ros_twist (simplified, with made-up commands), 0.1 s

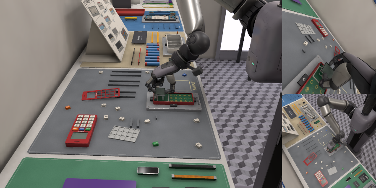R 400 12 40, 7 -1 -100, 100 1 7, 18, tips 14 18 91, 14 60 92, 5 38 54, -8 35 49. Base. Camera 417 764 473, 5 -86 -50, -100 -6 -1

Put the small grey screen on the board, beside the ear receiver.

twist: {linear: {x: -0.007, y: -0.003, z: -0.016}, angular: {x: 0.00, y: 0.00, z: 0.00}}
gripper: {position: 0.003}
thumb: {thumb_x: 0.000, thumb_y: 0.000, thumb_z: 0.000}
index: {index_x: 0.000, index_y: 0.000, index_z: 0.000}
middle: {middle_x: 0.000, middle_y: 0.000, middle_z: 0.000}
ring: {ring_x: 0.000, ring_y: 0.000, ring_z: 0.000}
cmd_vel: {linear: {x: 0.000, y: 0.000}, angular: {z: 0.00}}
